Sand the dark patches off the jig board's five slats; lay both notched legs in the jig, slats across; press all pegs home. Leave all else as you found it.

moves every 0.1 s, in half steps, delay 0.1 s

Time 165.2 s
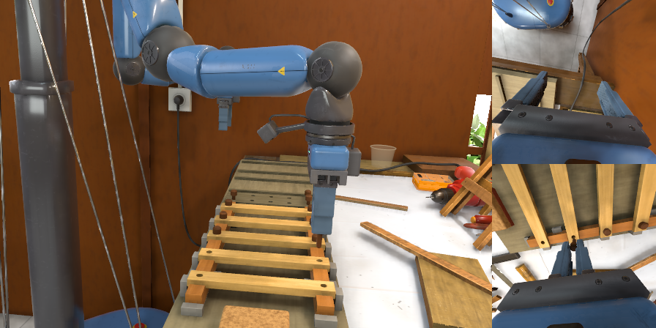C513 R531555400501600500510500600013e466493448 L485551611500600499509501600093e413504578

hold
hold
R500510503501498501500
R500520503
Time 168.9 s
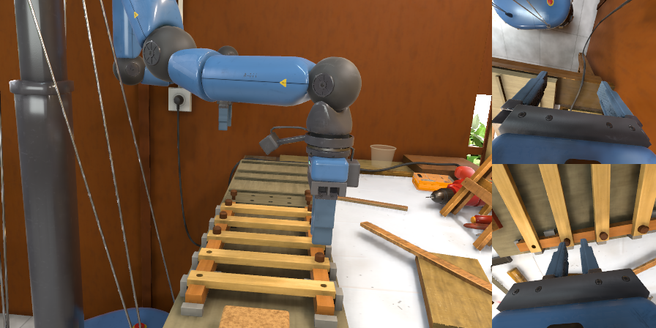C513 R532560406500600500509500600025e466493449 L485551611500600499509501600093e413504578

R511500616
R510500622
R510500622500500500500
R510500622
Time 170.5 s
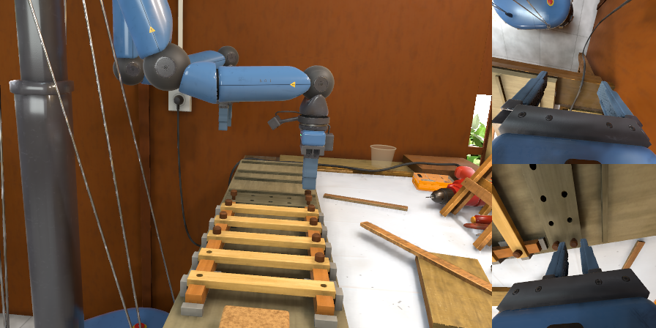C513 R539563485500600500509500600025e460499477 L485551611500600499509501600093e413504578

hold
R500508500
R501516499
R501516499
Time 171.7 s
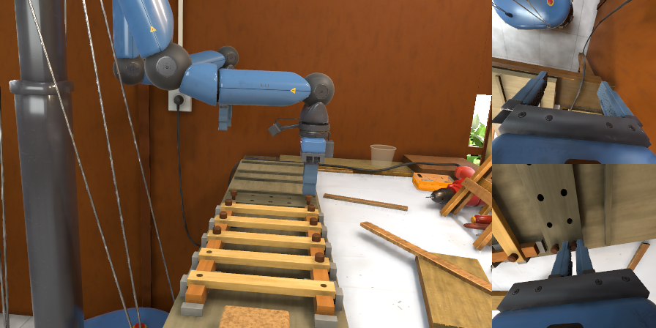C513 R540567485500600500509500600013e461499476 L485551612500600499509501600093e413504578

hold
R499470501
R497442497
R489442483
R476458462
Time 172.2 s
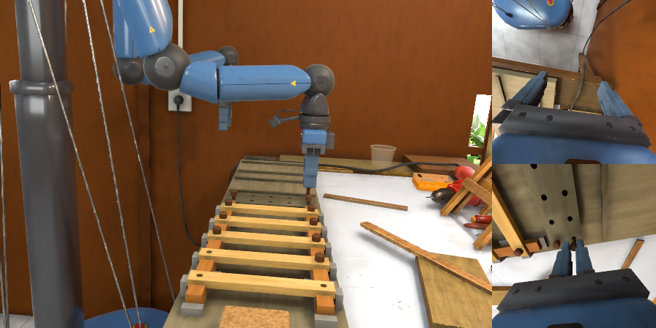C513 R539561485500600500509500600013e460499476 L485551612500600499509501600093e413504578

R458476435
R443492411
R438500399499502499500
R437502398
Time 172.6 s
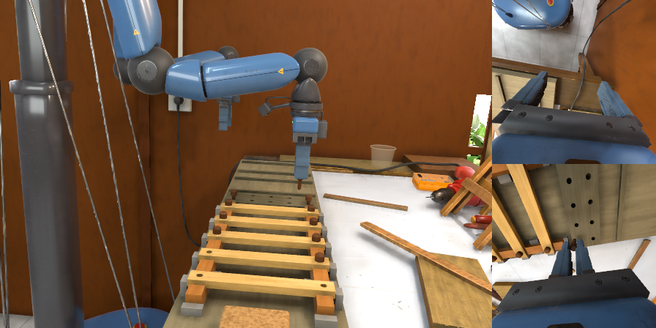C513 R531555471500600501509499600013e451502473 L485551612500600499509501600093e413504578

R435500399
R435500399
R438502399
R438502399497500500500
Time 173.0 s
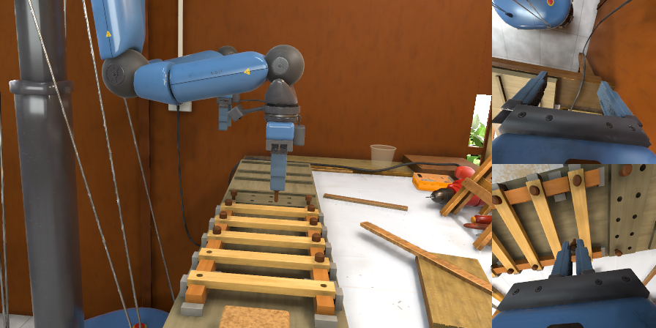C513 R517555449501600501510499600013e440503471 L485551611500600499509501600093e413504578

R438500396
R435500396499500499500
R437500398
R441500399
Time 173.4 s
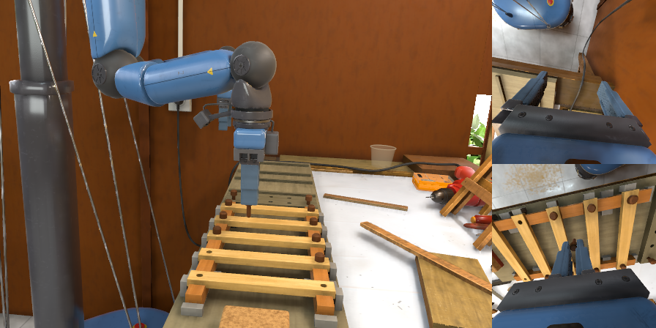C513 R503555426502600501510499600013e435504471 L485551612500600499509501600093e413504578

R449500411
R458500429
R473500454
R485500476
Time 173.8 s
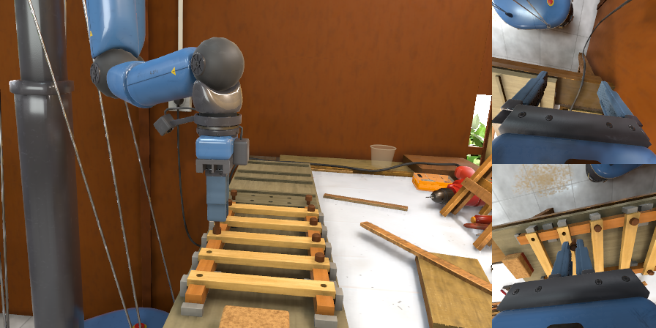C513 R491555407503600500510499600013e437503467 L485551611500600499509501600093e413504578

hold
hold
hold
R501508499500500503500
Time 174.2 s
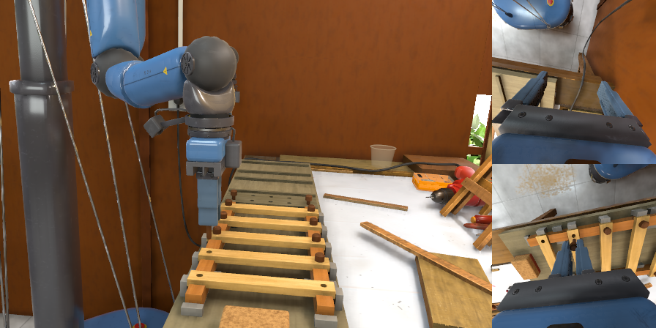C513 R489555404502600500510500600013e437503466 L485551611500600499509501600093e413504578

R503518497501498504500
R501522499
R500520500
R500520500
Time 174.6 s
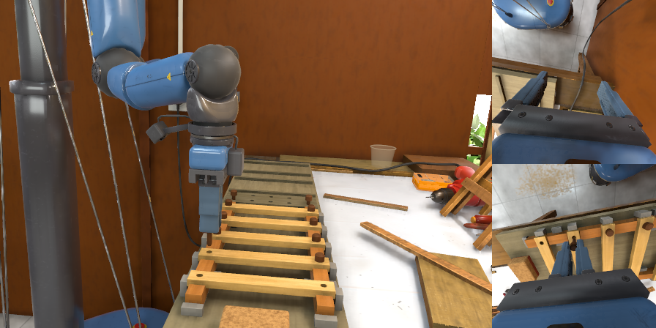C513 R489558404500600500509500600013e438503465 L485551611500600499509501600093e413504578

R500518500
R500522500
R500526500
R500534500
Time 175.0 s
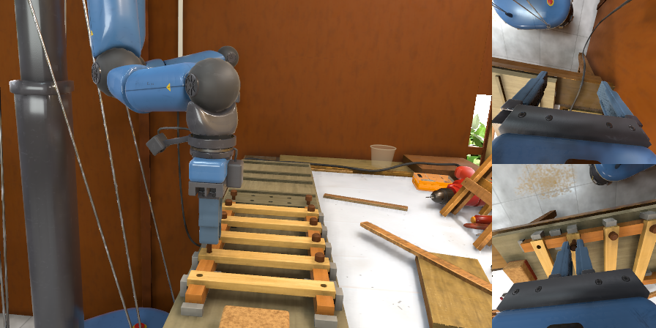C513 R490563404500600500509500600013e438503465 L485551612500600499509501600093e413504578

R500536500
R500532500
R499520499501500501512
R499510499
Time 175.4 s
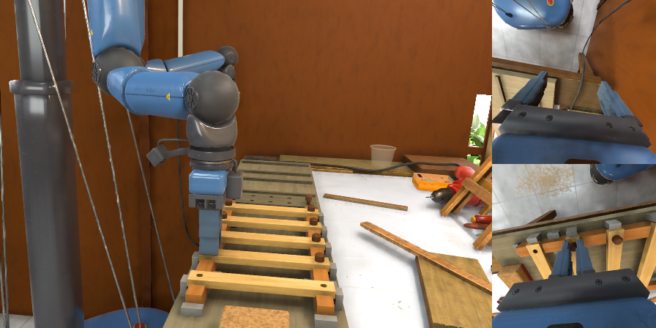C513 R490567404501600500509500600013e439503465 L484551612500600499509501600093e413504578

R499498499
R500494500
R499494501
hold
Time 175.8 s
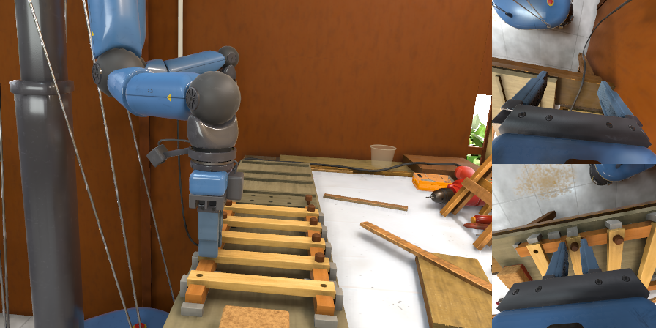C513 R490567403500600501509499600025e438503465 L485551611500600499509501600093e413504578

hold
hold
R501500499
hold
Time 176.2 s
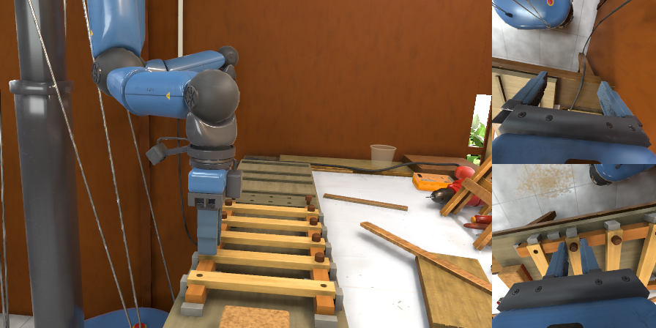C513 R489566404500600501509499600025e438503465 L485551612500600499509501600093e413504578

hold
hold
R500476503
R501456513
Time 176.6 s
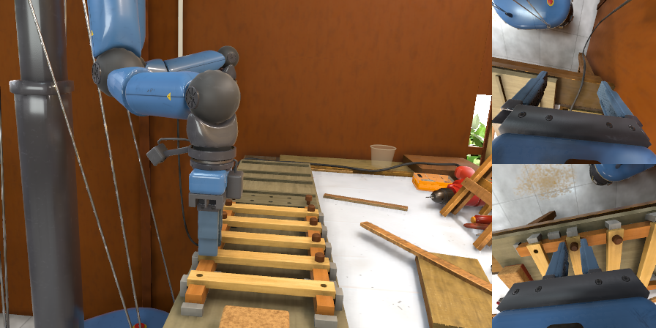C513 R489566404500600501509499600025e438503465 L485551611500600499509501600093e413504578

R503468544
R508488578
R510498606
R510500622500500500500
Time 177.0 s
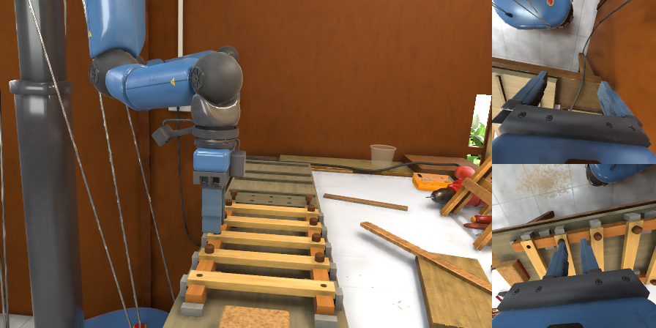C513 R490560413500600500509500600025e435504470 L485551611500600499509501600093e413504578

R510500628
R512500629
R513500628
R513502628
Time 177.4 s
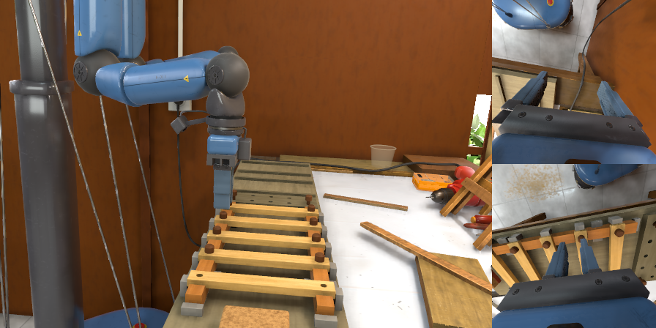C513 R493560441500600500509501600025e422503478 L485551612500600499509501600093e413504578

R512502626
R512502623
R511506605
R509512580
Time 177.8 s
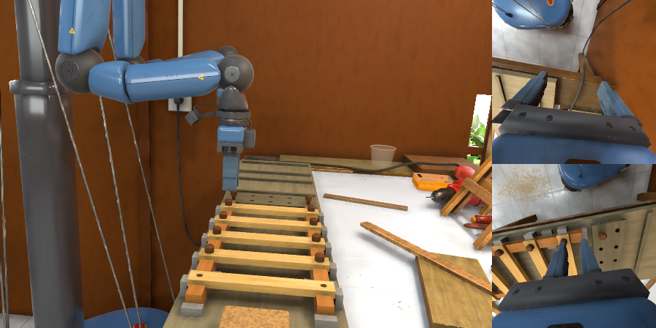C513 R495560469500600499509501600025e416503474 L485551611500600499509501600093e413504578

R507516545
R505516517
R501510504
R500504500
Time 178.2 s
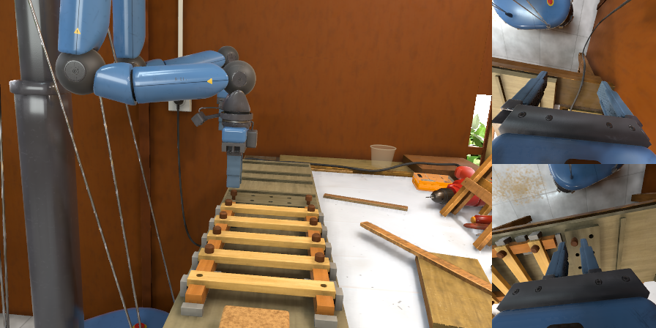C513 R497563480500600500509500600025e417503472 L485551612500600499509501600093e413504578

hold
hold
R500508500
R500516500
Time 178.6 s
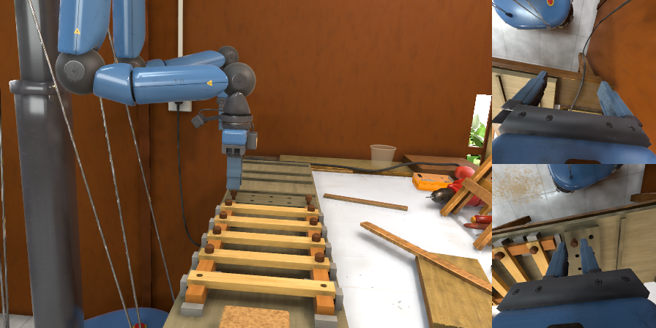C513 R497564480500600500509500600025e417503472 L485551611500600499509501600093e413504578

R500516500
R500512500
R500506500
hold
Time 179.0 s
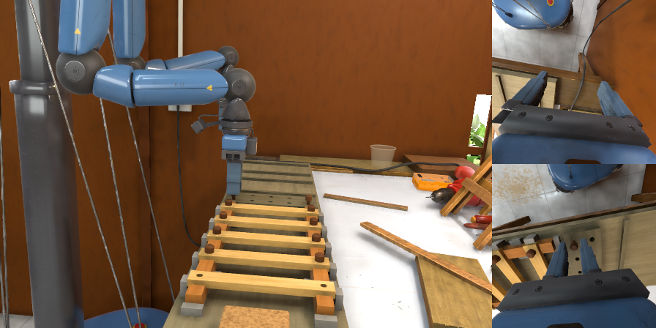C513 R497567480500600500509500600025e417503472 L485551611500600499509501600093e413504578

hold
R500500500500502500475
R500502500
hold
hold
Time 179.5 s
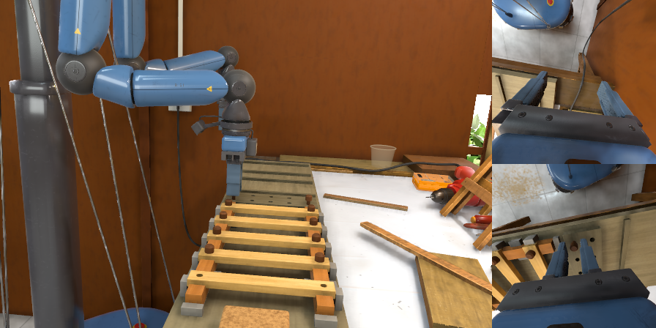C513 R497567480500600500510500600020e417503472 L485551612500600499509501600093e413504578

hold
hold
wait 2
R500472500
R500444497
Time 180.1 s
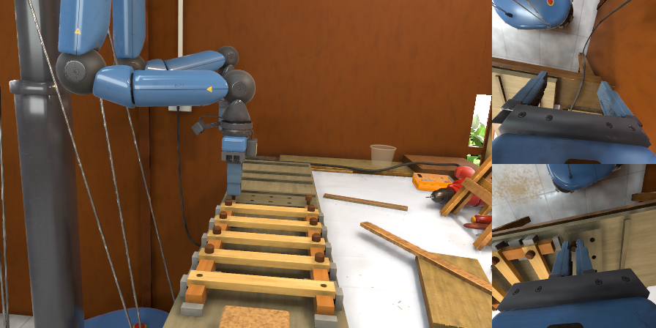C513 R497567480500600500510500600013e417503472 L485551612500600499509501600093e413504578

R505442485
R511456465
R523474431
R533492403
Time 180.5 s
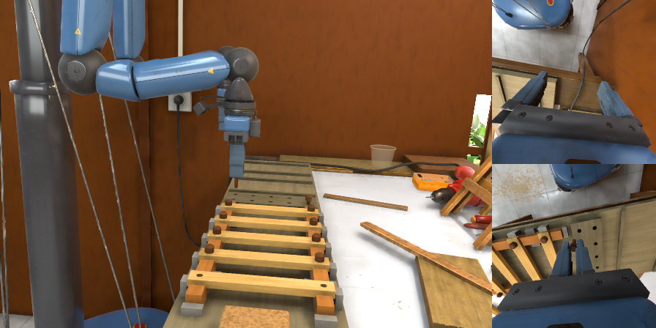C513 R498555474500600501510499600013e418503473 L485551612500600499509501600093e413504578

R536500392497500500500
R537500391
R537500388
R537500388
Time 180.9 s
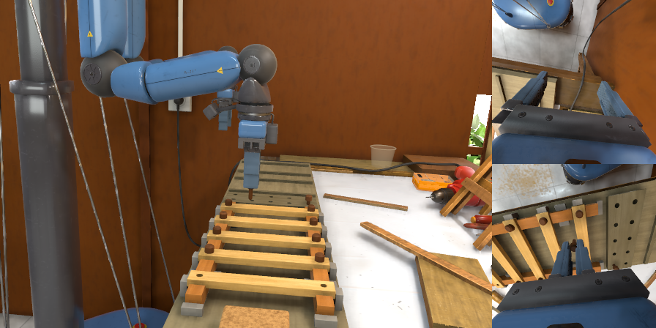C513 R507555451500600501510499600013e429504474 L485551611500600499509501600093e413504578

R537500391
R537500391
R537500388
R537500388
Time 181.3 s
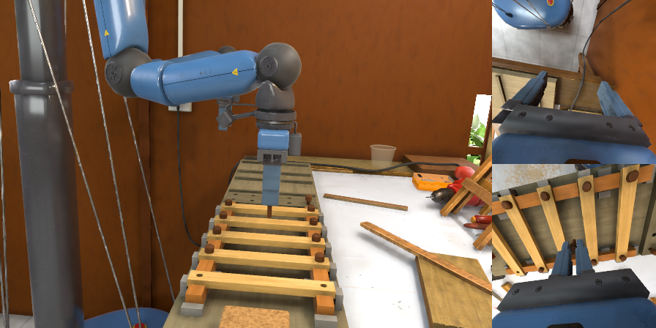C513 R515555426500600500510500600013e443503467 L485551612500600499509501600093e413504578

R539500389
R537498391
R537498391
R537498394
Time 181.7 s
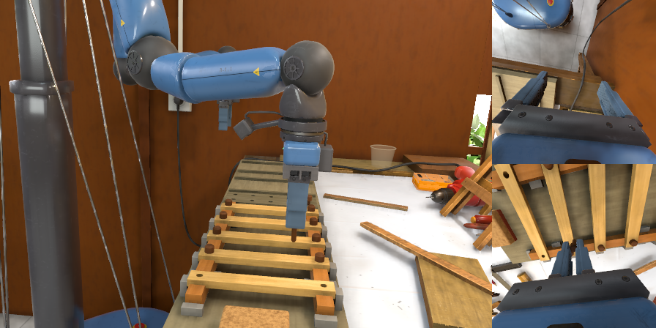C513 R523555402500600500510500600013e458497453 L485551611500600499509501600093e413504578

R531498408
R523498429
R517500457
R509498478
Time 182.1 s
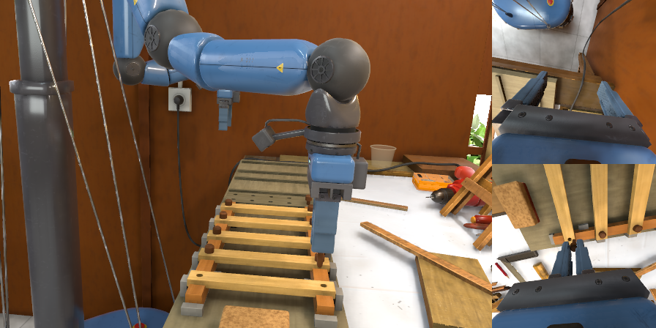C513 R529555383500600500510500600013e470487438 L485551611500600499509501600093e413504578

R503498492
hold
hold
hold
R500510500
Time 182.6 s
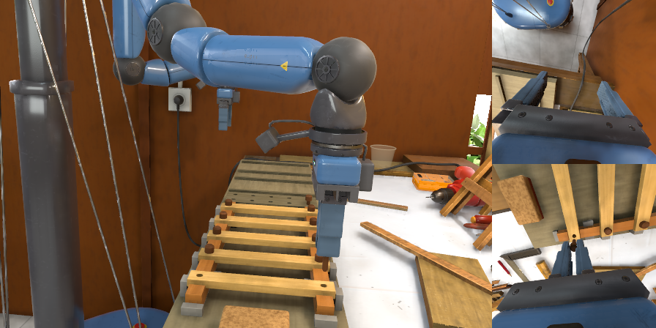C513 R530555381500600500510500600013e472485435 L485551612500600499509501600093e413504578

R501520501
R501522501
R499520501
R499518501
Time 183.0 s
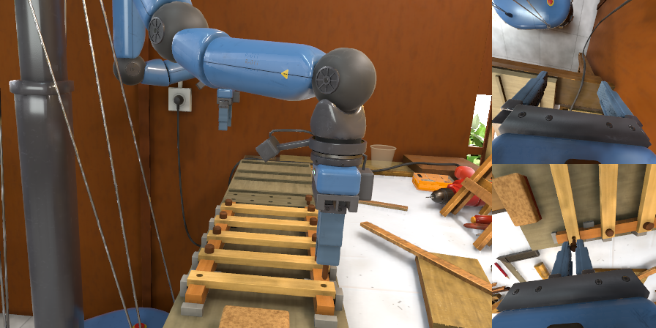C513 R530559381500600500510500600013e472484435 L485551611500600499509501600093e413504578

R500520500
R500522500
R500526500
R500534500
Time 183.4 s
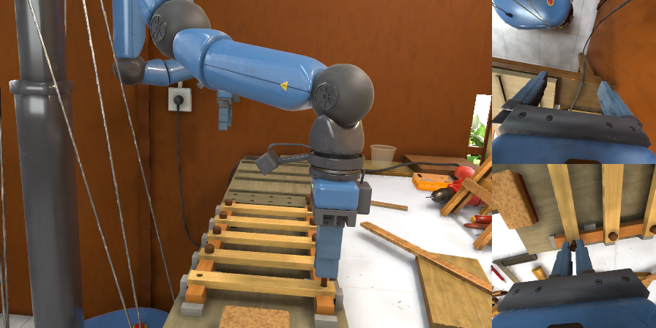C513 R530563381500600500510500600013e473483434 L485551612500600499509501600093e413504578

R500536500
R497534500
R499520501501498501512
R499510501
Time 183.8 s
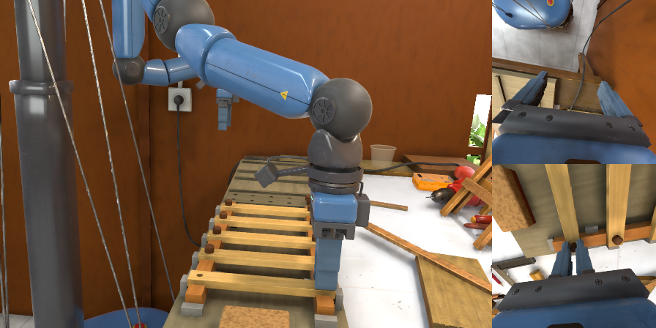C513 R530567381501600499510501600013e475481432 L484551612500600499509501600093e413504578

R499500501501500501500
R499498501
hold
hold
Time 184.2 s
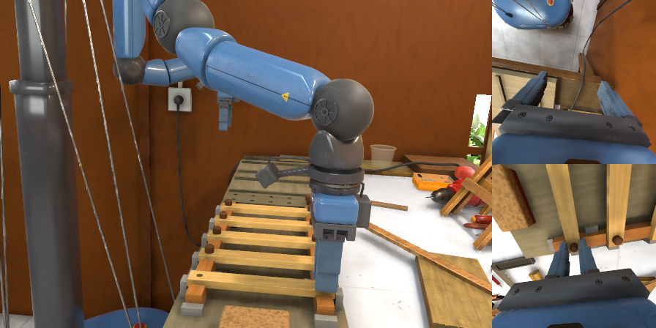C513 R530567381500600500509500600026e475482433 L485551611500600499509501600093e413504578

hold
hold
hold
R501500499
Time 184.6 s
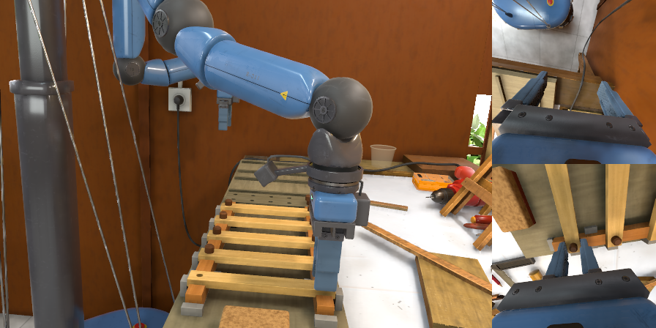C513 R530566382500600500509500600025e475482433 L484551612500600499509501600093e413504578

hold
hold
hold
hold
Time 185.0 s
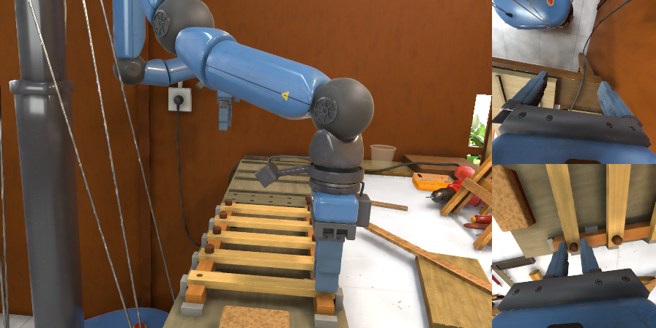C513 R530567381500600500509500600025e475482433 L485551611500600499509501600093e413504578

hold
R499498501
hold
hold
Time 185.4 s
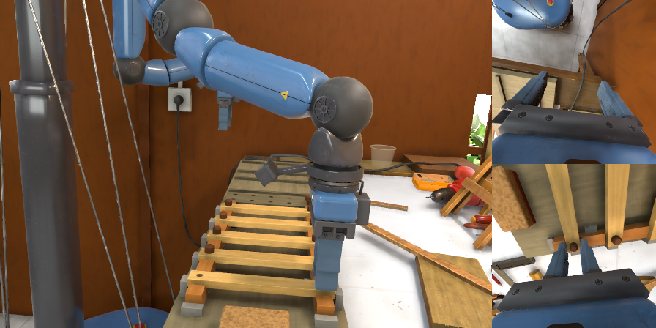C513 R530566382500600500509500600025e474482433 L485551611500600499509501600093e413504578

R499478501
R500458508
R503468535
R505486567
